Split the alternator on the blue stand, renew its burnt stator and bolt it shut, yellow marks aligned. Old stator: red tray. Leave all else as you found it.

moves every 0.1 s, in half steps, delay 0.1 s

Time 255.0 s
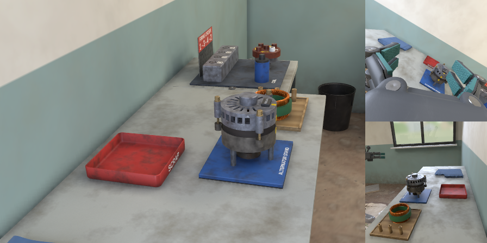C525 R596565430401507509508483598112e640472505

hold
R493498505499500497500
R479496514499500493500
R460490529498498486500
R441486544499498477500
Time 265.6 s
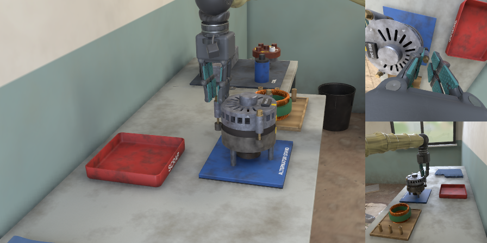C525 R515596498500600500415500552020e599537583

R501498498500604500500e507480495
R502500501500604500500
R500500500500606500500
R501498498500606500500
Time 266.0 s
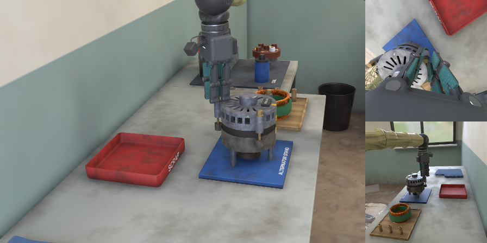C525 R515596498500600500477500597020e601532581

R500498500500606500500
R500500500500604500500
R500500500500604500500
R501498498500606500500e510472485
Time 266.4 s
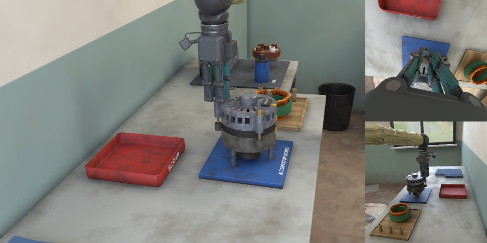C525 R515596498500600500545500589020e603525578

R501498498500606500500
R500500500502606501500
R500498500502602501500
R503498499500586500500
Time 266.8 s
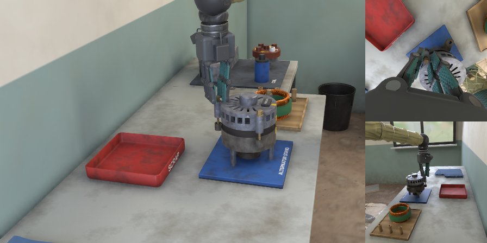C525 R515596498500600500598500520020e605518574

R500498500500566500500
R500500500500536500500
R501500498500512500500
hold
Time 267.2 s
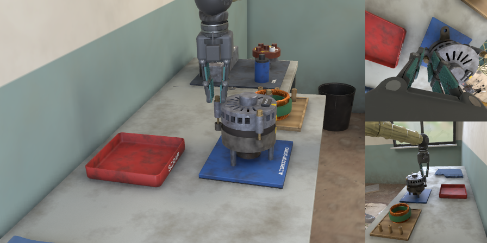C525 R515595498500600500598500480020e607513570

R500500500
R500498500500500500480
R500498500
hold
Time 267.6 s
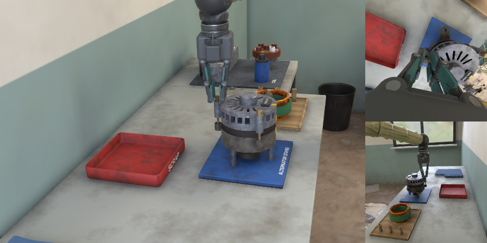C525 R515595498500600500598500479007e607513570

hold
R500500500500494500500
R500500500500458500500
R500500500500416500500
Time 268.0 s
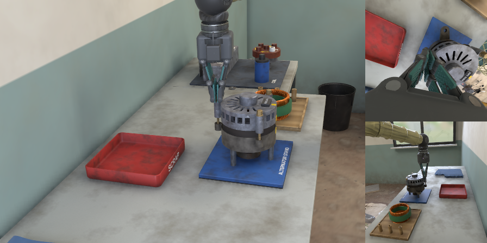C525 R515595498500600500599500485003e607513571

R500500500500396500500
R500500500500392500500e488542527
R500500500500394500500
R500500500500394500500
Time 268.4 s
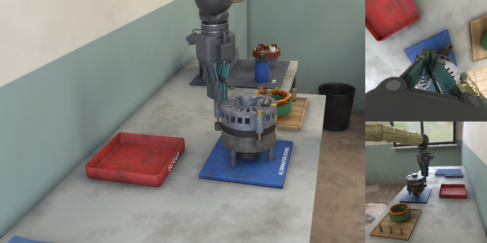C525 R515595498500600500581500558003e605520575

R500500500500394500500
R500500500500394500500
R500500500500394500500
R500500500500396500500
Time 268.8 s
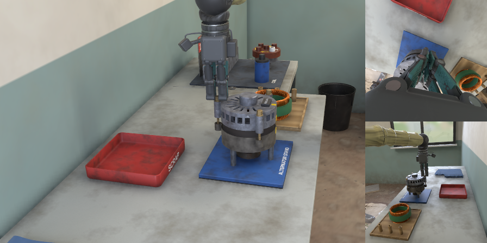C525 R515595498500600500515500599003e602527579

R500498500500396500500
R500498500500394500500
R500498500500396500500
R500498500500396500500
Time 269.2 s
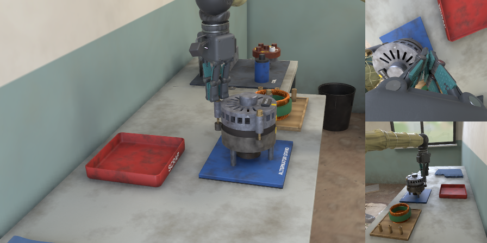C525 R515595498500600500440500580003e601533581

R500498500500394500500e490532511
R500498500500394500500
R500498500500394500500
R501498498500396500500
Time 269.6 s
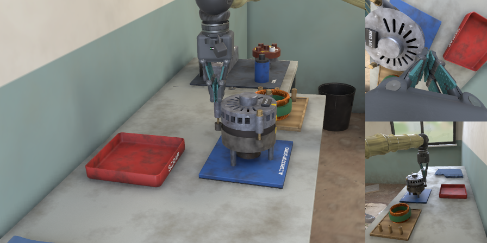C525 R515595498500600500401500513003e599539584

R501498498500394500500
R500498500500394500500
R500498500502394501500
R501498498502396501500
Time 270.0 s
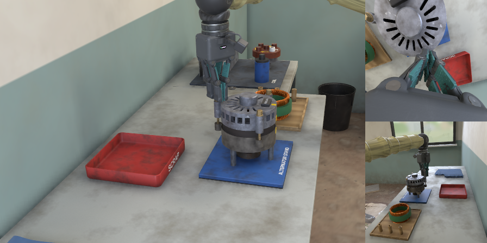C525 R515595498500600499422500438003e598544585

R501498498500396500500
R501498498500396500500e492524503
R501498498502398501500
R500498500500412500500
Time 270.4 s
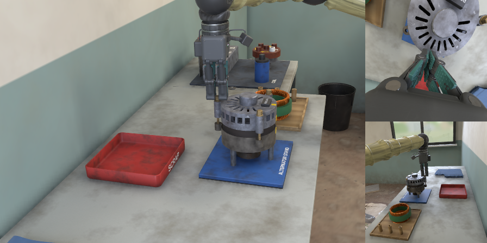C525 R515595498500600500488500401003e596548585

R501498498500432500500
R501498498500458500500
hold
hold
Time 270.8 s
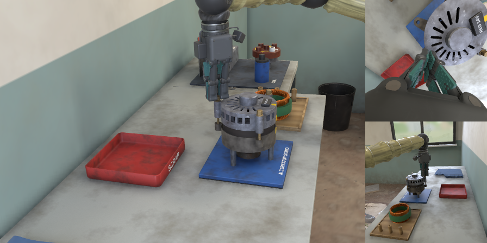C525 R515595498500600500531500405003e596550586

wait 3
R501496498
hold
hold
R502496496500500500514
hold
hold
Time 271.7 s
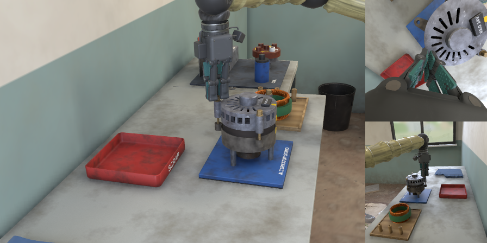C525 R515595498500600500531500405011e596550585

hold
R500502500500512500500
R500500500500550500500
R500498500500584500500
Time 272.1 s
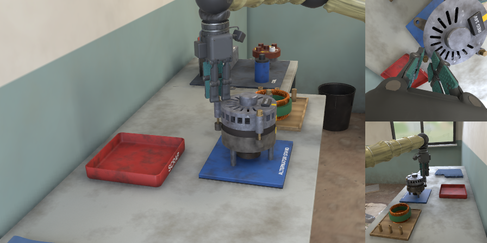C525 R515595498500600500528500404020e596550585

R501498498500598500500e504488497
R501500498500600500500
R500500500500602500500
R500498500500604500500
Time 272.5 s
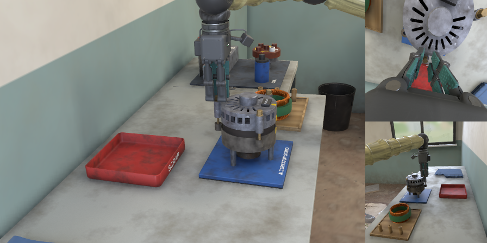C525 R515595497500600500469500405020e597547585

R500498500500606500500
R500498500500606500500
R500500500500606500500e504484497
R501500498500604500500
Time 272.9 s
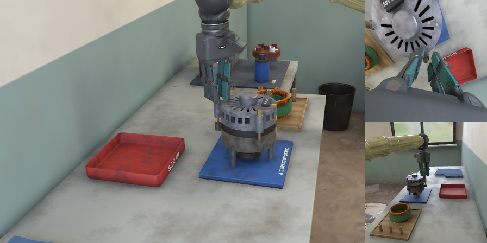C525 R515595498500600500407500464020e598542584

R501500498500604500500
R500498500500606500500
R500498500499606502500
R501500498500606500500
